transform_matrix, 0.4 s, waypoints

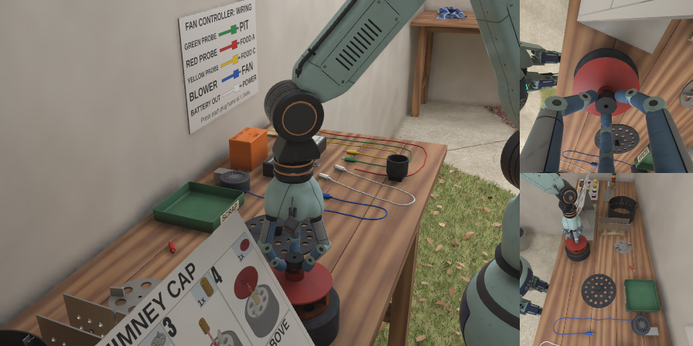R 316 218 135, 0 0 -100, 99 -11 0, 31, tips 0 -23 147, 20 11 147, -20 11 147. Base. Camera 12 854 618, 45 -79 -42, -88 -48 -4
matrix: 0.110 0.994 0.002 0.316 0.994 -0.110 -0.002 0.218 -0.002 0.002 -1.000 0.135; gripper: 0.031; thumb: 0.000 -0.023 0.147; index: 0.020 0.011 0.147; middle: -0.020 0.011 0.147
base: 0.000 0.000 0.000

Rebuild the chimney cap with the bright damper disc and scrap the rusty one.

matrix: -0.463 0.886 0.003 0.316 0.886 0.463 0.000 0.218 -0.002 0.003 -1.000 0.136; gripper: 0.012; thumb: 0.000 -0.013 0.143; index: 0.008 0.004 0.141; middle: -0.007 0.005 0.141
